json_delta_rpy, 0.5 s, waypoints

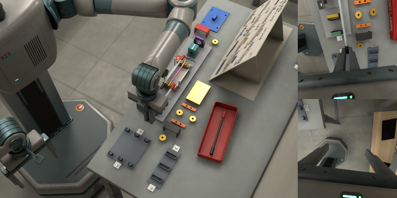R 436 -222 1024, 0 0 -100, 0 -100 0, 128. L 554 173 969, 1 -1 -100, 98 21 0, 11. Base. Camera 1054 -259 2198, -39 34 -86, 72 69 -5

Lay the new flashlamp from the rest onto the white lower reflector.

{"right": {"position": {"x": 0.1, "y": 0.4, "z": -0.1}, "rotation": {"roll": -0.1, "pitch": 0.0, "yaw": 0.0}}, "left": {"position": {"x": -39.7, "y": 137.7, "z": -0.6}, "rotation": {"roll": 0.4, "pitch": 0.4, "yaw": 0.0}, "grip": 0.00}, "base": {"forward": -0.1, "left": 0.1, "turn_left": 0.0}}
